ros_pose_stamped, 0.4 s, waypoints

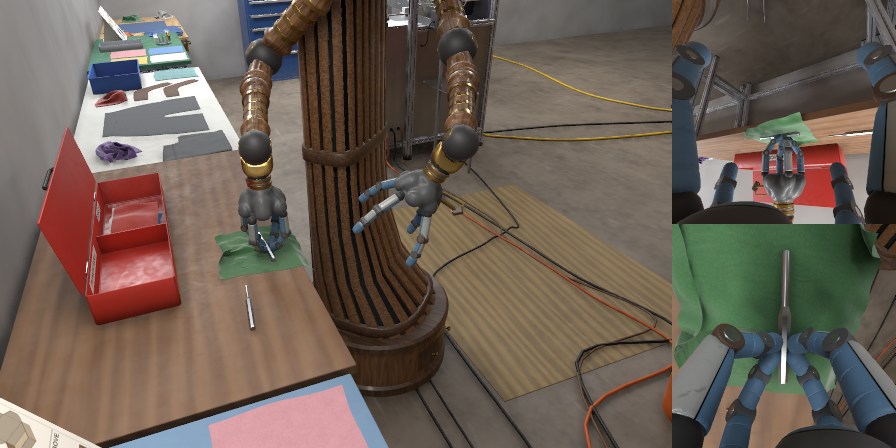R -57 -604 873, 0 0 -100, 99 11 0, 11, tips 0 -15 176, 15 3 176, 3 15 175, -14 -4 176. L 244 -494 943, -53 -20 -82, 79 -46 -40, 195, tips 0 109 179, 110 0 179, 0 -110 179, -110 0 179. Base. Camera 654 -1505 1599, -42 75 -51, 88 47 -3
right_pose: {position: {x: -0.0569, y: -0.6037, z: 0.8726}, orientation: {x: 0.666, y: 0.746, z: 0.001, w: 0.000}}
right_gripper: {position: 0.0111}
right_thumb: {thumb_x: 0.0000, thumb_y: -0.0153, thumb_z: 0.1756}
right_index: {index_x: 0.0150, index_y: 0.0034, index_z: 0.1761}
right_middle: {middle_x: 0.0028, middle_y: 0.0153, middle_z: 0.1754}
right_ring: {ring_x: -0.0143, ring_y: -0.0043, ring_z: 0.1758}
left_pose: {position: {x: 0.2441, y: -0.4941, z: 0.9432}, orientation: {x: -0.804, y: -0.514, z: 0.292, w: 0.062}}
left_gripper: {position: 0.1954}
left_thumb: {thumb_x: 0.0000, thumb_y: 0.1094, thumb_z: 0.1791}
left_index: {index_x: 0.1097, index_y: 0.0001, index_z: 0.1790}
left_middle: {middle_x: 0.0000, middle_y: -0.1100, middle_z: 0.1791}
left_ring: {ring_x: -0.1099, ring_y: 0.0000, ring_z: 0.1791}
base: {forward: 0.0000, left: 0.0000, turn_left: 0.000}

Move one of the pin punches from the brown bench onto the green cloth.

right_pose: {position: {x: -0.0569, y: -0.6038, z: 0.8729}, orientation: {x: 0.666, y: 0.746, z: 0.001, w: 0.000}}
right_gripper: {position: 0.0369}
right_thumb: {thumb_x: 0.0000, thumb_y: -0.0287, thumb_z: 0.1795}
right_index: {index_x: 0.0285, index_y: -0.0003, index_z: 0.1794}
right_middle: {middle_x: 0.0002, middle_y: 0.0290, middle_z: 0.1794}
right_ring: {ring_x: -0.0287, ring_y: 0.0004, ring_z: 0.1790}
left_pose: {position: {x: 0.2440, y: -0.4943, z: 0.9432}, orientation: {x: -0.804, y: -0.514, z: 0.292, w: 0.062}}
left_thumb: {thumb_x: 0.0000, thumb_y: 0.1093, thumb_z: 0.1791}
left_index: {index_x: 0.1096, index_y: 0.0001, index_z: 0.1791}
left_middle: {middle_x: 0.0000, middle_y: -0.1099, middle_z: 0.1792}
left_ring: {ring_x: -0.1098, ring_y: 0.0000, ring_z: 0.1792}
base: {forward: -0.0001, left: -0.0001, turn_left: 0.000}
